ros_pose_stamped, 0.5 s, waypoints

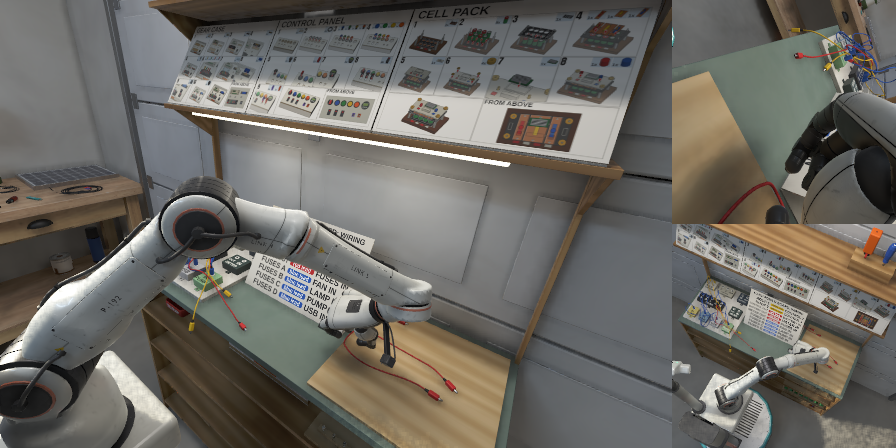R 576 -264 47, 41 10 -91, -24 97 0, 23, tips 24 36 155, 24 98 156, 9 62 106, -14 57 94, -30 56 85. Base. Camera 16 -550 662, 77 49 -40, 56 -83 6
pose: {position: {x: 0.5762, y: -0.2638, z: 0.0466}, orientation: {x: -0.119, y: 0.969, z: 0.026, w: 0.214}}
gripper: {position: 0.0227}
thumb: {thumb_x: 0.0237, thumb_y: 0.0357, thumb_z: 0.1549}
index: {index_x: 0.0236, index_y: 0.0979, index_z: 0.1564}
middle: {middle_x: 0.0086, middle_y: 0.0616, middle_z: 0.1055}
ring: {ring_x: -0.0140, ring_y: 0.0566, ring_z: 0.0941}
little: {little_x: -0.0305, little_y: 0.0556, little_z: 0.0846}
base: {forward: 0.0000, left: 0.0000, turn_left: 0.000}

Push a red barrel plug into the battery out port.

pose: {position: {x: 0.5692, y: -0.2653, z: 0.1231}, orientation: {x: -0.119, y: 0.969, z: 0.027, w: 0.213}}
gripper: {position: 0.0228}
thumb: {thumb_x: 0.0235, thumb_y: 0.0355, thumb_z: 0.1547}
index: {index_x: 0.0233, index_y: 0.0977, index_z: 0.1564}
middle: {middle_x: 0.0087, middle_y: 0.0617, middle_z: 0.1052}
ring: {ring_x: -0.0140, ring_y: 0.0566, ring_z: 0.0940}
little: {little_x: -0.0297, little_y: 0.0557, little_z: 0.0842}
